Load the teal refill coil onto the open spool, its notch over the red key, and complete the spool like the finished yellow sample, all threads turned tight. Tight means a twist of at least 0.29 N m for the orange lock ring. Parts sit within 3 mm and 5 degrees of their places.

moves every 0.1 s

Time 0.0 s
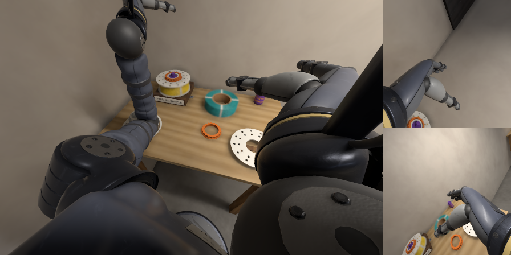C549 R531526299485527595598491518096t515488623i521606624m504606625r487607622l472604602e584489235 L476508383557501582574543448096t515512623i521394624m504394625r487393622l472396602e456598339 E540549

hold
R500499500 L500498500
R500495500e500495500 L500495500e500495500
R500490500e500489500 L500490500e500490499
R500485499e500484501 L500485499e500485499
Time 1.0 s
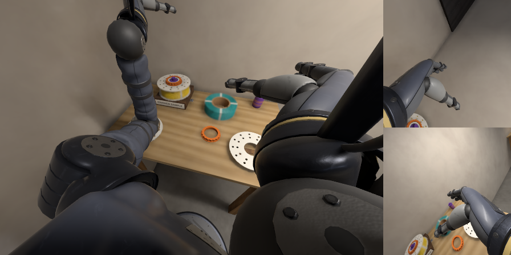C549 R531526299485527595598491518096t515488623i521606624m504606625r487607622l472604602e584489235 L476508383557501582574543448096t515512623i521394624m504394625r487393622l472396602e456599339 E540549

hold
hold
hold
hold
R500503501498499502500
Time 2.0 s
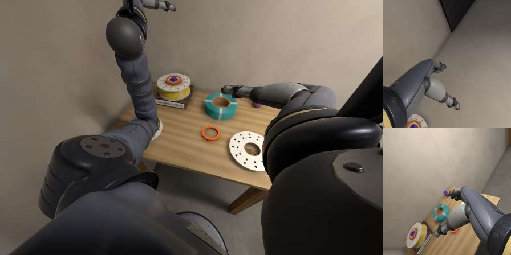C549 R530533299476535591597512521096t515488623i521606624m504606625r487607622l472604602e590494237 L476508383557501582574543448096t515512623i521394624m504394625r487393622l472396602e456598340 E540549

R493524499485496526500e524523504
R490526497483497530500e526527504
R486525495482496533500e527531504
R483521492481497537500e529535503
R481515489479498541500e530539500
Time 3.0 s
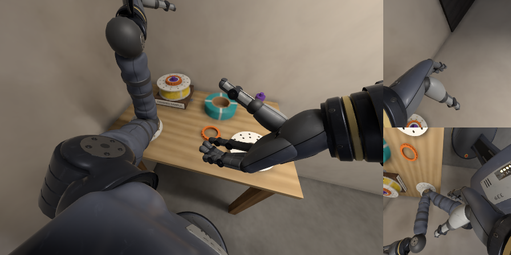C549 R512540290427506568480593471096t515488623i521606624m504606625r487607622l472604602e618533235 L476508383557502582574543448096t515512623i521394624m504394625r487393622l472396602e456598340 E540549

R510461502474507557500e520555479
R525458510474509558500e516557476
R541459518473511559500e512557472
R556464524472513559500e508555469
R571472529472515559500e504550466
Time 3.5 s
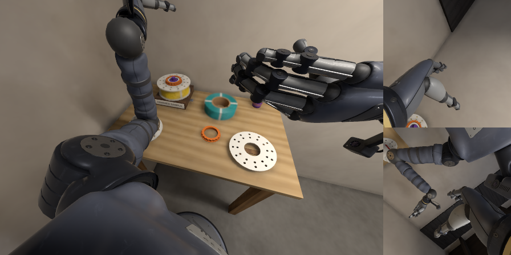C549 R533518299456478587411506456096t515488623i521606624m504606625r487607622l472604602e625561222 L476508383557502582574543448096t515512623i521394624m504394625r487393622l472396602e456598339 E540549

R584485531473517558500e502546461
R595501530474518556500e498541460
R601518527475519554500
R602534522475520552500
R600548515476520550500
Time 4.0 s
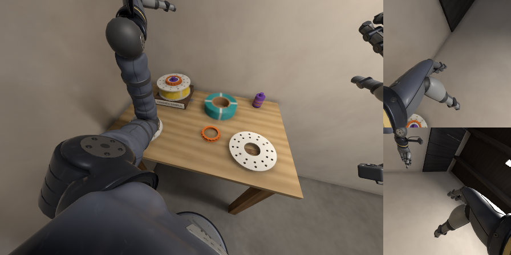C549 R586527313502503600448415504096t515488623i521606624m504606625r487607622l472604602e624581201 L476508383557502582574543448096t515512623i521394624m504394625r487393622l472396602e456598339 E540549

R594559506477521547500e491521461
R587567497478521543500e490516463
R577572489479521539500e490511465
R567573481480521536500e491507467
R556572475482520533500e491505470
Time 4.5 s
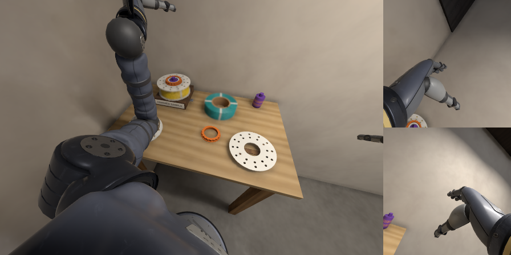C549 R629565308518548586526414543096t515488623i521606624m504606625r487607622l472604602e619589182 L476508383557501582574543448096t515512623i521394624m504394625r487393622l472396602e456598339 E540549

R546567472483518529500e492501473
R537561470484517525500e493499477
R528554470486515521500
R521546472488513517500
R516537476490511514500
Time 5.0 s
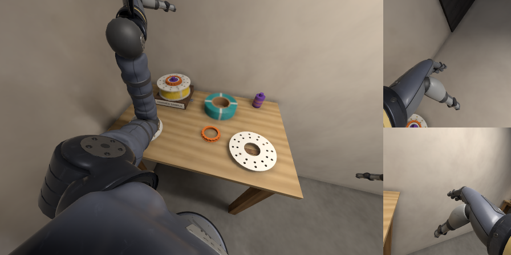C549 R645595292513574566569445547096t515488623i521606624m504606625r487607622l472604602e616588169 L476508383557501582574543448096t515512623i521394624m504394625r487393622l472396602e456598339 E540549

R511528480492509511500e497499491
R507520485494506508500
R503511491496503504500
R501505496
hold
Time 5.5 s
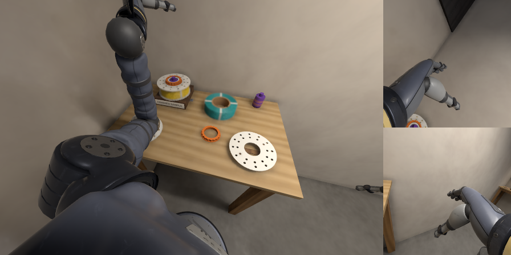C549 R647603286510580559578456546096t515488623i521606624m504606625r487607622l472604602e615587166 L476508383557501582574543448096t515512623i521394624m504394625r487393622l472396602e456598340 E540549

R500500500500500500500
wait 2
R500497500 L500498500
R500493501e500495501 L500493500e500493500
R500488500e499489501 L500488500e500488499
R500483500e499483500 L500483499e500483499
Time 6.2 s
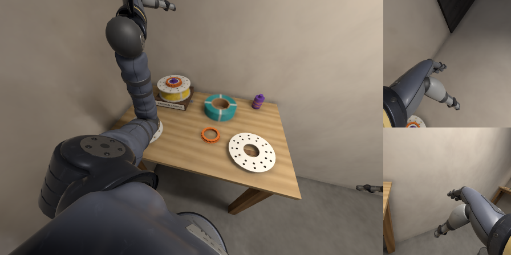C549 R647603286510580559578456546096t515488623i521606624m504606625r487607622l472604602e615588166 L476508383557502582574543448096t515512623i521394624m504394625r487393622l472396602e456599340 E540549

R499478500e500480500 L499479499e500479501
R500473500e501477501 L500473499e501473504
R500474500e501477500 L500474500e501474503
R500478500e500478500 L500478500e500478500
R500478500e500478500 L500479500e500479500
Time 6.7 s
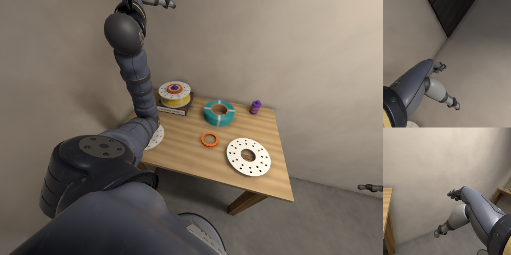C549 R647602286510580559578456546096t515488623i521606624m504606625r487607622l472604602e615588166 L476506383557502582574543448096t515512623i521394624m504394625r487393622l472396602e456597341 E540549

R500479500e500479500 L500479500e500480500
R500479500e500479500 L500479500e500479500
R500479500e500479500 L500479500e500479500
R500479500e500479500 L500479500e500480500
R500479500e500479500 L500479500e500479500
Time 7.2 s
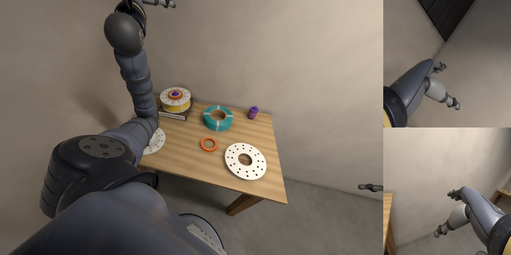C549 R647601286510580559578456545096t515488623i521606624m504606625r487607622l472604602e615587166 L476506383557501582574543448096t515512623i521394624m504394625r487393622l472396602e456596341 E540549

R500479500e500479500 L500479500e500479500
R500480500e500479500 L500480500e500480499
R500480499e500479500 L500480500e500480499
R500480499e500480500 L500479500e500480499
R499479500e500479500 L499478500e500479500
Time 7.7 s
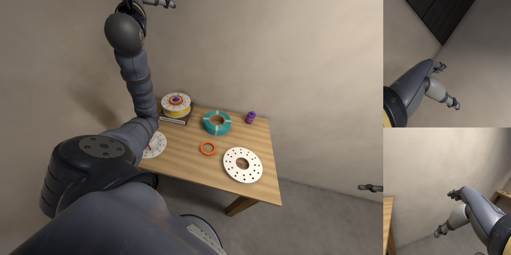C549 R647602286510580559578456546096t515488623i521606624m504606625r487607622l472604602e615588166 L476506383557501582574543448096t515512623i521394624m504394625r487393622l472396602e456597341 E540549

R499478500e500479501 L499479500e500479500
R500479500e500479500 L500480500e500480500
R500480500e500480500 L500480500e500480499
R500480500e500479500 L500480499e500480499
R500482500e499480500 L500482499e499483497
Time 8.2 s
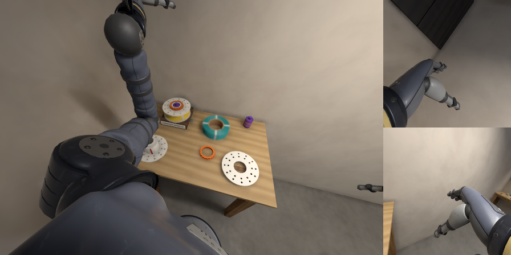C549 R647602286510580559578456545096t515488623i521606624m504606625r487607622l472604602e615588166 L476506383557502582574543448096t515512623i521394624m504394625r487393622l472396602e456597341 E540549

R500487500e499484500 L500487500e499487496
R500492500e499490500 L500492500e499493497
L500497500
hold
hold
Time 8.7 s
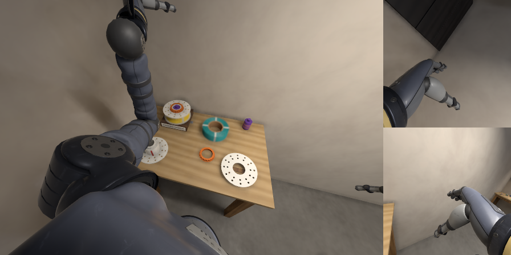C549 R647603286510580559578456546096t515488623i521606624m504606625r487607622l472604602e614588166 L476508383557501582574543448096t515512623i521394624m504394625r487393622l472396602e456598339 E540549

hold
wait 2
Li501500500r500505501
Lm501500500r500528499l501515506
R500500500 Li502500500m502500500r501560478l505546502
Lr502560452l507564478
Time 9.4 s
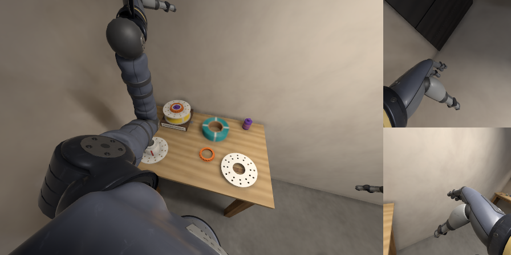C549 R647603286510580559578456545096t515488623i521606624m504606625r487607622l472604602e615588166 L476508383557502582574543448096t515512623i522394624m505394625r486424620l473413609e456598339 E540549

Lr504536447l506549454
Ll503521458
Ll500500478
Ll500499493
Lr500500499l500499497
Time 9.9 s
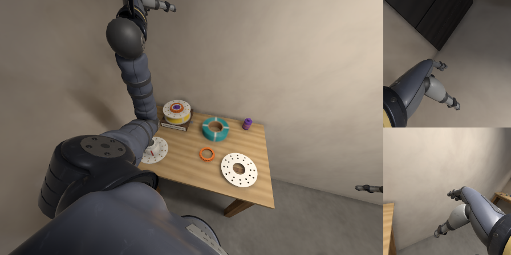C549 R647603286510580559578456545096t515488623i521606624m504606625r487607622l472604602e615588166 L476508383557501582574543448096t515512623i523394624m506394625r490460567l478461563e456598339 E540549

Ri501500500r500495501 Ll501500497
Rm501500500r500472499l501485506
Ri502500500m502500500r501440477l505454502
Rr502440452l507436478
Rr504464447l506451454
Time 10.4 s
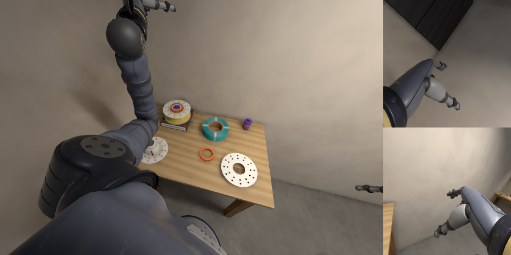C549 R647603286510580559578456545096t515488623i523605624m506606625r488549601l475559604e615588166 L476508383557501582574543448096t515512623i523394624m506394625r490460566l479461560e456598339 E540549

Rr503491466l504479458
Ri501500500r500500487l500500478
Rr500501497l500501493
Rt500506501i500490501m500493500l501501496 L503503500499500501500
Rt500512501i500485501m500488500r500500499 L511509499498501503500
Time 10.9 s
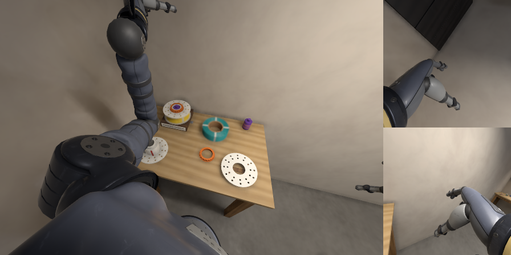C549 R647603286510580559578456545096t515491624i524600625m506603625r490541567l479539560e615588166 L477509383557503582573543447096t515512623i523394624m506394625r490460566l479461560e456598339 E540549

Ri500486501m500488500 L520516498497502506500
Rt500513500i500496500m500488500 L528523498495503508500
Rt500506500i500496500m500495500 L533528498494503509500
Rt500506500m500495500 L537531498494504510500
Rt500507500 L540532498494505511500e502510493
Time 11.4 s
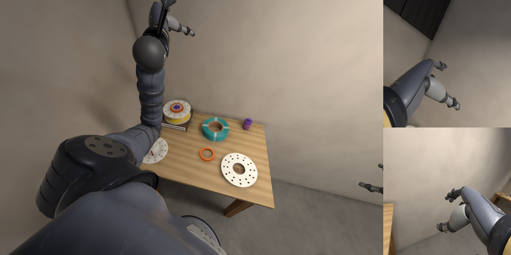C549 R647603286510580559578456545069t515505624i524588626m506590625r490540566l479539559e614588166 L494523382560519578563549439096t515512623i523394624m506394625r490460566l479461560e458604336 E540549

Rt500502500 L540533498493505511500e502509494
L539533498493505511500
Rt500498500 L539533498493506510500
L540534498493507510500
L540533498493507510500
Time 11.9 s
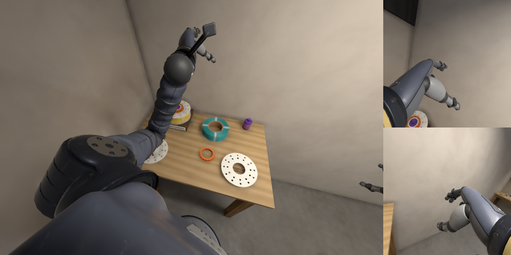C549 R647603286510580559578456545067t515507624i524588625m506588625r490540566l479539559e615588166 L515542380562540567546551427096t515512623i523394624m506394625r490460566l479461559e461608332 E540549

L538532498494507510500e507505495
L533528498495506508500e505504496
L528524499495505506500
L524520499496505505500
L523519499496505505500
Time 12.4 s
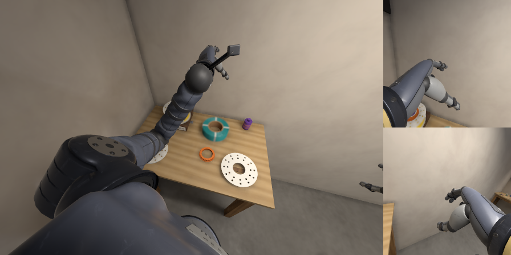C549 R647603286510580559578456545067t515506624i524588625m506588625r490540566l479539559e615588166 L531556379562554557532549419096t515512623i523394624m506394625r490460566l479461559e465611329 E540549

L522519499496505505500
L522518499496505505500
L522518499496505505500
L519515499497504504500
L510509500
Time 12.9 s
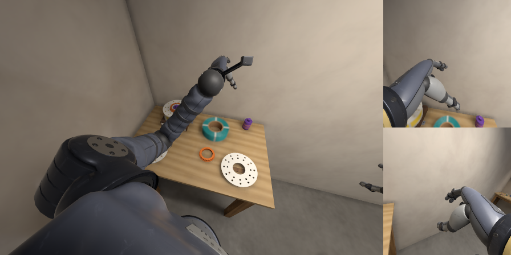C549 R647603286510580559578456545067t515506624i524588625m506588625r490540566l479539559e614588166 L542565378561563548521546414096t515512623i523394624m506394625r490460566l479461560e469612328 E540549

hold
hold
hold
hold
hold
B507500502
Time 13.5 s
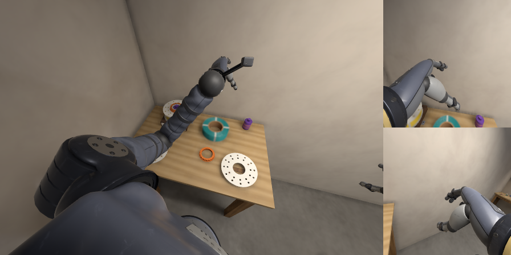C549 R647603286510580559578456545067t515506624i524588625m506588625r490540566l479539559e615588166 L542565378561562548521546414096t515512623i523394624m506394625r490460566l479461559e469612327 E540549

B520500507
B536500513
B548501518
B555501521
B556501521
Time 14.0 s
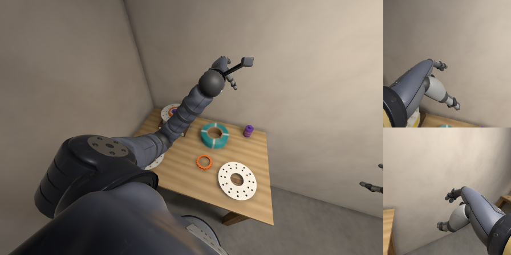C549 R647603286510580559578456545067t515506624i524588625m506588625r490540566l479539559e614588166 L542565378561562549521546414096t515512623i523394624m506394625r490460566l479461559e469612327 E540549

B552501518
B542501515
B527500509
B510500504
B500500508
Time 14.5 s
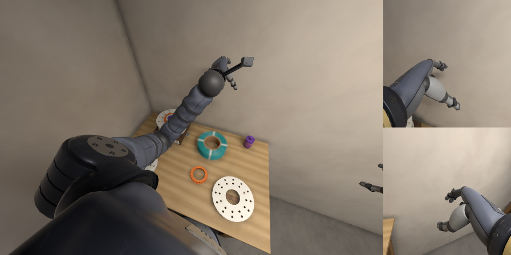C549 R647604285510580559578457546067t515506624i524588625m506588625r490540566l479539559e613587165 L542566378561563548521546414096t515512623i523394624m506394625r490460566l479461559e468612326 E540549

B497500519
R497498498 B498500532
L499501503 B498500544
R501502506 B497500555
L499501503 B496500564
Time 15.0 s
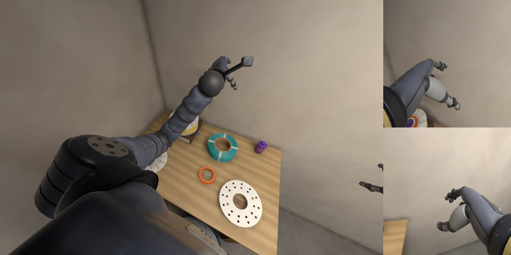C549 R647603286510580559578456546067t515506624i524588625m506588625r490540566l479539559e614588166 L542566378561563548521546414096t515512623i523394624m506394625r490460566l479461559e469612327 E540549

R498498500 B496500570
L496498497 B496500575
B495500578
R500501501 B495500578
B495500576
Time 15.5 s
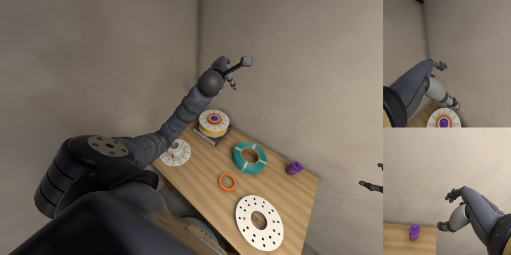C549 R647603286510580559578456545067t515506624i524588625m506588625r490540566l479539559e616588170 L542565379561562549521546414096t515512623i523394624m506394625r490460566l479461559e466612327 E540549

L500500500 B496500573
B496500567
B496500559
R500499499 B497500548
R501500498 B498500537
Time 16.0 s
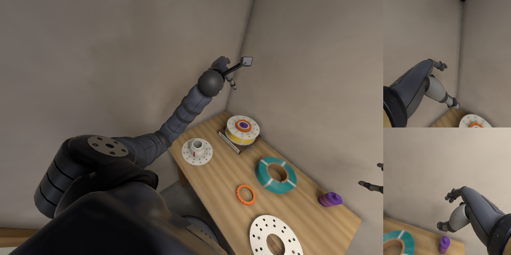C549 R647603286510580559578456546067t515506624i524588625m506588625r490540566l479539559e615588167 L542565379561562548521546414096t515512623i523394624m506394625r490460566l479461559e469612327 E540549

L502500499 B498500525
L503500499 B499500513
R501499498
L501499499
hold
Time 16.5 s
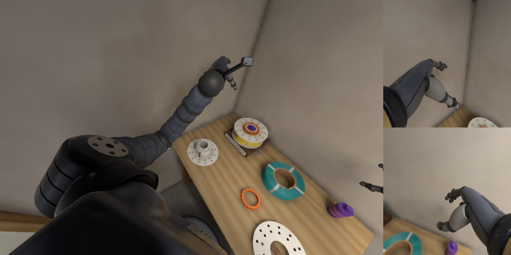C549 R647603286510580559578456545067t515506624i524588625m506588625r490540566l479539559e615588166 L542565378561562548521546414096t515512623i523394624m506394625r490460566l479461559e469612327 E540549

hold
L500500500
hold
hold
R497505506497498499500 L507510493498503502500
